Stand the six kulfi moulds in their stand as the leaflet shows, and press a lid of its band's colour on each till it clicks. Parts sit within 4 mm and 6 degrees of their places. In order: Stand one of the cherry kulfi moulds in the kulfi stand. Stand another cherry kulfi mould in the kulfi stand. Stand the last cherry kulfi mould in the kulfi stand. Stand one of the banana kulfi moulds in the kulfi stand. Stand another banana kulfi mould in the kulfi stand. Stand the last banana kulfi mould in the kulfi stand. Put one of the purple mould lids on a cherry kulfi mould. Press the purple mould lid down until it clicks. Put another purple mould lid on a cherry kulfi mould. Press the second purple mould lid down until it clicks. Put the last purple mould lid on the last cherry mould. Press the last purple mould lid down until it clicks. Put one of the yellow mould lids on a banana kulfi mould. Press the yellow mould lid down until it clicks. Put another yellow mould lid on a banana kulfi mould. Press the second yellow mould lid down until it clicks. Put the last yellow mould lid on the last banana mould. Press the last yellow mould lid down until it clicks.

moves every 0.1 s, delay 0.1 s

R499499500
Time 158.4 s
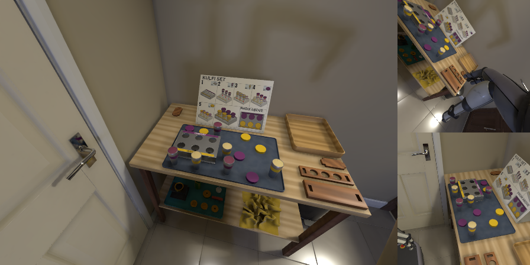C542 R615574271500600500510500599081t513490603i518589604m503590605r489590602e544516261 E506541

hold
Ri501500500r500491501
Rm501500500r500464495
Ri502500500m502500500r502447472
Rr502458456
Rr502482465
Rr501497483
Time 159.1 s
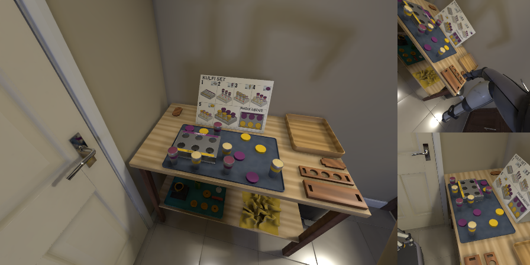C542 R615574271500600500510500599081t513490603i520589604m505590605r491534568e544516261 E506541

Rr500499494
Rr500500495
B503502500
B511506500
B523513500
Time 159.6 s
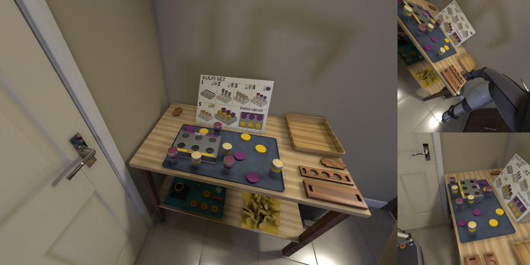C542 R615574271500600500510500599081t513489603i520589604m505590605r491533556e544516263 E506541

B534519500
B543524500
B549528500
B554531500
B556531500
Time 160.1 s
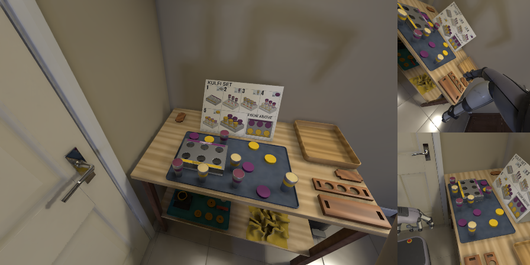C542 R614574271500600500510500599081t513489603i520589604m505590605r492533555e543516264 E506541

B555531500
B552529500
B546526500
B538521500
B529516500
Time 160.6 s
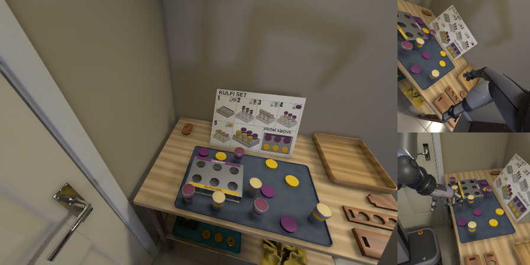C542 R615574271500600500510500599081t513489603i520589604m505590605r492533555e544516262 E506541

B518510500
hold
hold
B500500500
E489506
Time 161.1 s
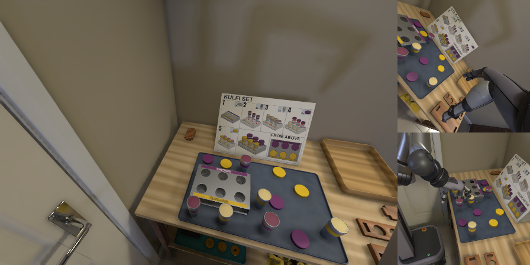C542 R615574271500600500510500599081t513489603i520589604m505590605r492533555e544516261 E506541

E465519
E434536
E412547
E411548
E433536
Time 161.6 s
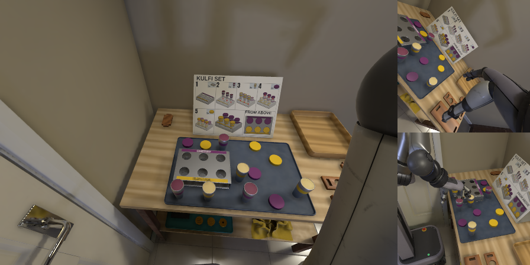C550 R599571302500600500483500599081t513489603i520589604m505590605r492533555e534513273 E491550

hold
hold
hold
hold
hold
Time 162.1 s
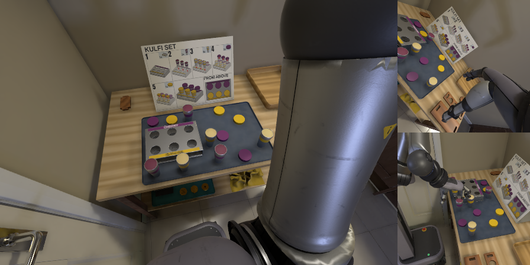C556 R584569320500600500465500594081t513489603i520589604m505590605r492533555e525511280 E481555

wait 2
R498500500
R497503500498499501500
R494508500496498502500
R491514500493497504500
R487521500491495506500
R483526499488494508500e509504509
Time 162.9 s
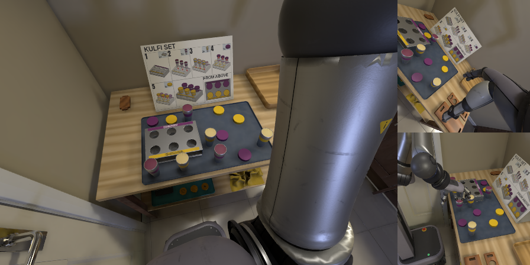C556 R581573319496600493462505592081t513489603i520589604m505590605r492533555e526512282 E481555

R478531498485492510500e510504510
R474535495482491512500e512506512
R470539492479489514500e513509516
R466541489476488515500e514511518
R463541485474486516500e515512519
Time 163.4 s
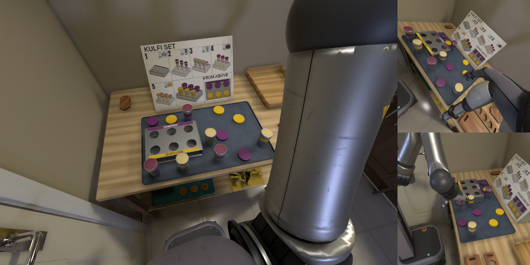C556 R570589316481591463447522582081t513489603i520589604m505590605r492533555e531515288 E481555

R461539480473484517500e517514519
R459537476471483518500e518516520
R458533472470481518500e519518521
R458528469469479519500e520519521
R460523467469477519500e521521520
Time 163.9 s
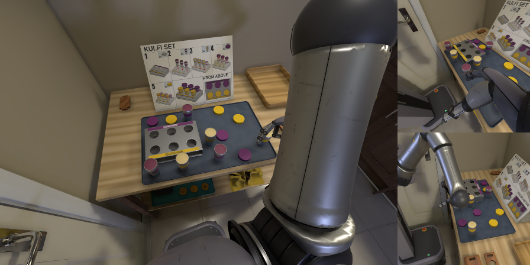C556 R552604304477559422420535550081t513489603i520589604m505590605r492533555e538522297 E481555

R463517466470475520500e523524520
R466512466472473519500e523525518
R470507468474472519500e524526517
R474504470476471519500e524528515
R477503474480470519500e526530514
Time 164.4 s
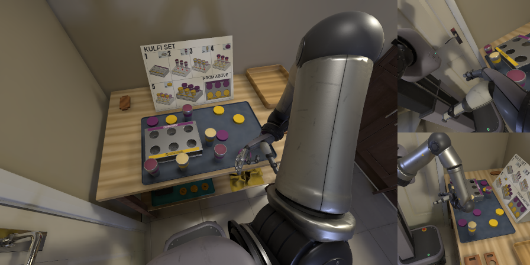C556 R539609288504516401402519499081t513489603i520589604m505590605r492533555e548533305 E481555

R479503477485471519500e527531512
R479504480491473519500e529532509
R479506482496477518500e531534506
R477507484501482518500e532537503
R475507486506487518500e534536499
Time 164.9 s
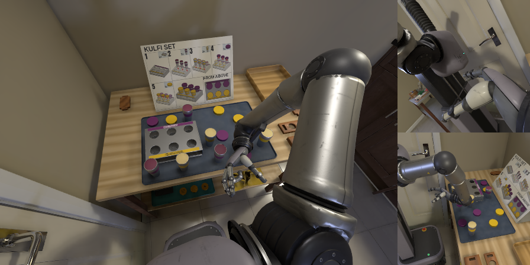C556 R531611280541508409410490459081t513489603i520589604m505590605r492533555e561547309 E481555

R473506489510492518500e535537495
R473503493513497518500e537535490
R475500499516502517500e538533485
R477497505519506515500e537530481
R480494510521510513500e534526478
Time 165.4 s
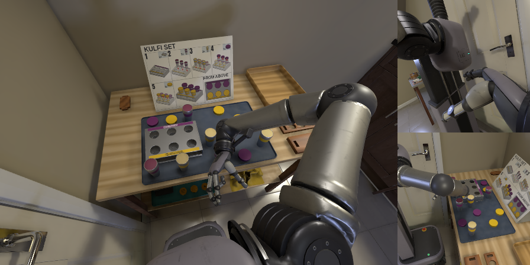C556 R520613278540536416417476450081t513489603i520589604m505590605r492533555e576563305 E481555

R484492515522513511500e534523474
R488490520523516509500e532520472
R493489524523519507500e532518469
R497487528524521505500e530514467
R502485530523523503500e527509466
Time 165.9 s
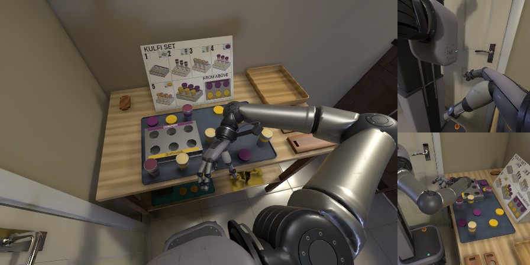C556 R514610289511570430408480466081t513489603i520589604m505590605r492533555e590571293 E481555

R507484531523523501500e524506466
R510484531522523499500
R512486530522523497500
R513488529522523494500e515500470
R512490529521523491500e512500475
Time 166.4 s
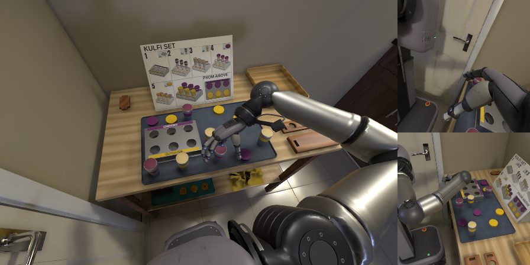C556 R518604302494589454401489492081t513489603i520589604m505590605r492533555e599573279 E481555

R510493528521523489500
R506495527519522489500
R503496525518520491500
R500496522516517493500
R498496519514514495500
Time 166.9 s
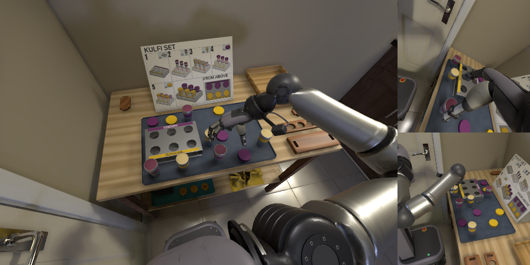C556 R521603315497599483403501523081t513489603i520589604m505590605r492533555e601574273 E481555

R497496515512512496500
R497496513510509497500
R497496510508507498500
R497497507506505499500
R498498504504503499500
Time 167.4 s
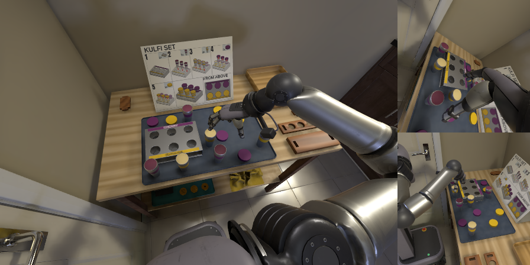C556 R520602321500600498407501537081t513489603i520589604m505590605r492533555e601574273 E481555

hold
hold
R498499500
Re500497498
Re500496497
hold
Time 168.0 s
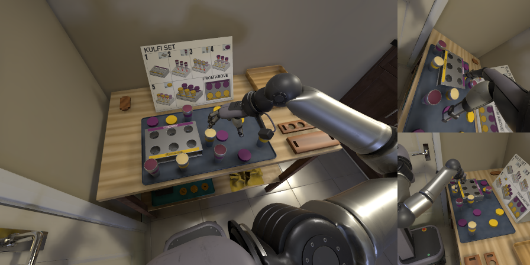C556 R520602322500600500407500538081t513489603i520589604m505590605r492533555e601573274 E481555

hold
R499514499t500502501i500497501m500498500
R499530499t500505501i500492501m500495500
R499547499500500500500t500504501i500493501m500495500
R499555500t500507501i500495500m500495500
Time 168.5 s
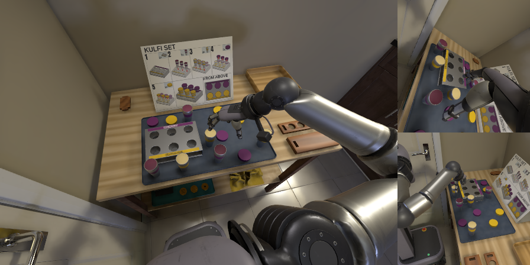C556 R520610322500600500407500538077t513493604i520582606m505585605r492533555e602574272 E481555

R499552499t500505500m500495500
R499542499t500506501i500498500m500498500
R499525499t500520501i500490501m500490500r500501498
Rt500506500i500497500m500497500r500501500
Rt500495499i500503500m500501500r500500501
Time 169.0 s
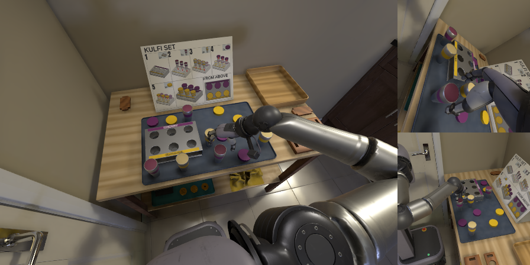C556 R520627321500600500407500538055t513508606i520575606m505577605r491534554e602575272 E481555

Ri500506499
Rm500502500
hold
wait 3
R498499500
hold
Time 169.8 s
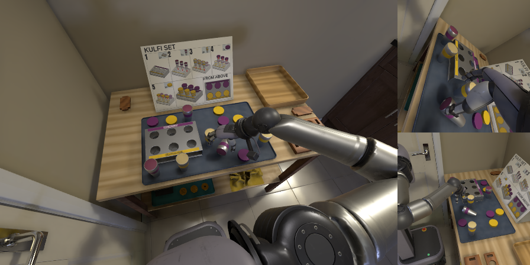C556 R520627321500600500407500538069t513499605i520580605m505580605r492534556e602575272 E481555

hold
hold
R494497510
R488495521
R482495535
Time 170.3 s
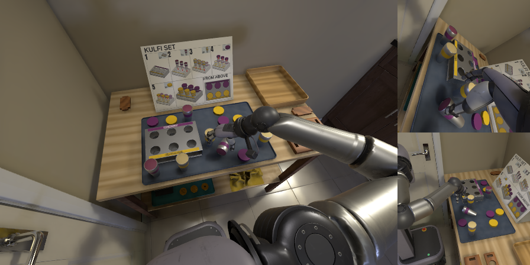C556 R518626325500600500407500538069t513499605i520580605m505580605r492534556e600575276 E481555

R479496542
R481498539
R484499530
R490500517
hold
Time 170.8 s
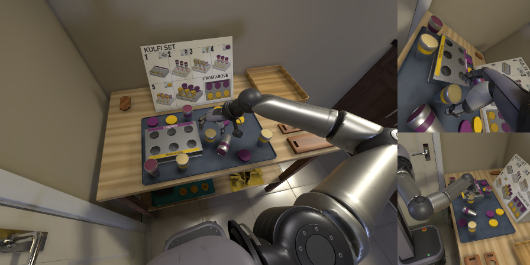C556 R511625339500600499407501538069t513499605i520580605m505580605r492534556e592572289 E481555

R499499502
hold
hold
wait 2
R499510499t500504500i500494500m500495500
R500520499
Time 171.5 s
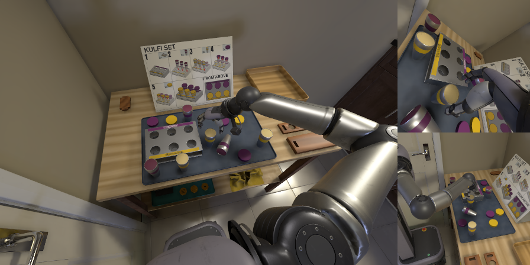C556 R510625340500600500407500538068t513499605i520580605m505580605r492534556e592572290 E481555

R500524499t500504500i500494500m500495500
R500521500t500504500i500494500m500495500
R499513500t500504500i500494500m500495500
Rt500504500i500494500m500495500
R499501499t500504500i500495500m500495500
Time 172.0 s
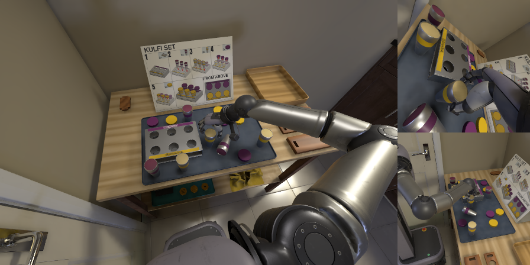C556 R511634340500600500407500538051t513506605i520568605m505571605r492534556e591573291 E481555

Rt500504500i500495500m500495500
Rt500504500i500495500m500495500
Rt500504500i500500501m500495500
Rt500499500i500501500m500495500
Rt500501500i500499500m500499500
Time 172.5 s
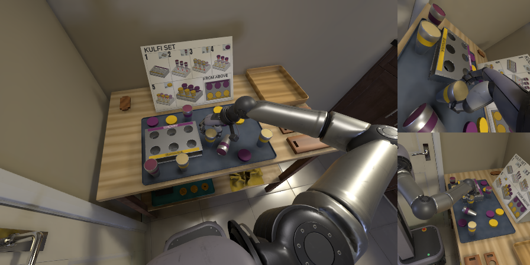C556 R511634340500600500407500538044t513509605i520566606m505564606r492534556e591573291 E481555

Rt500511499i500494499m500496499r500500499
Rt501522497i499489498m500492497r500500497
Rt502527494i499487497m500488496
Rr500500498
Rt502527494i498485497m500486496r500500498
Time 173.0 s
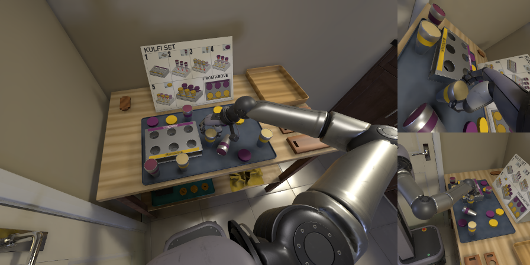C556 R511634340500600500407500538040t513511604i520564605m505563605r492534553e591573291 E481555

R499498500r500500498
R499490501r500500498
R499482504
R499481512r500500498
R498485522
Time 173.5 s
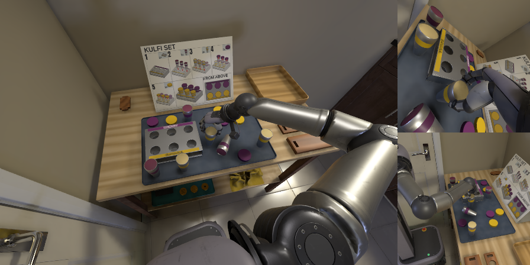C556 R511630341500600500407500538039t513511605i520563605m505563605r492534550e591572291 E481555

R498491534e487499517
R498494542r500501498e483501521
R498497539
R498499531
R498507518
